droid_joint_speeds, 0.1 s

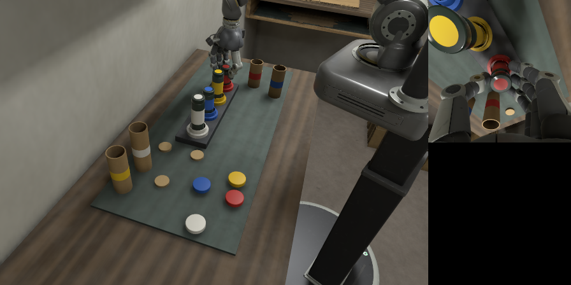R joints -17 44 -20 111 21 34 -19, 566 3 112, 1 0 -100, 97 -24 1, 42, tips 0 -31 176, 30 26 177, 0 33 179, -30 26 177. Torso joints 913. Base. Camera -109 875 720, 47 -58 -67, -75 -67 5

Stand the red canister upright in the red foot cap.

[0.00, 0.00, 0.00, 0.00, 0.00, 0.00, 0.00, 0.64, 0.000, -0.049, -0.010, 0.000, 0.075, 0.000, 0.000, 0.036, -0.010, 0.000, 0.075, 0.000, 0.000, 0.000, 0.000, 0.00]
